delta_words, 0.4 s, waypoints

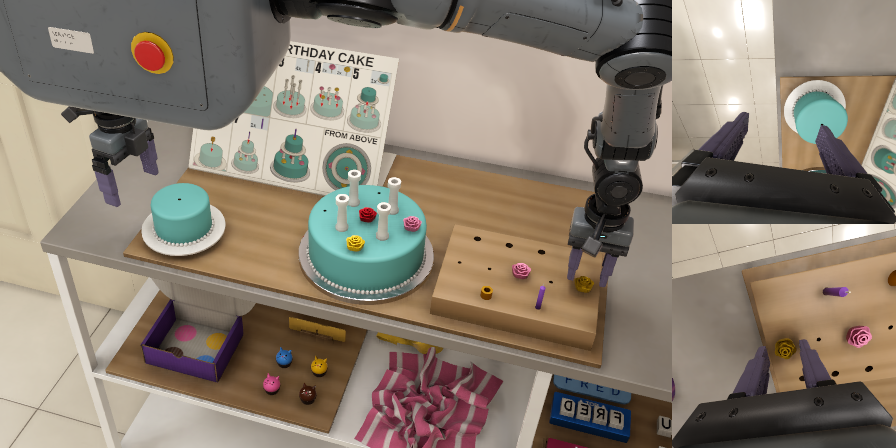R 444 953 985, 0 100 0, -95 0 30, 43. L -358 869 1124, 4 100 -2, 48 0 88, 94. Base. Camera 1054, 1 65 76, 100 -1 0

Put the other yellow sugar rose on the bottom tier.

R down 27 tipaway 0 L right 0 B500500500
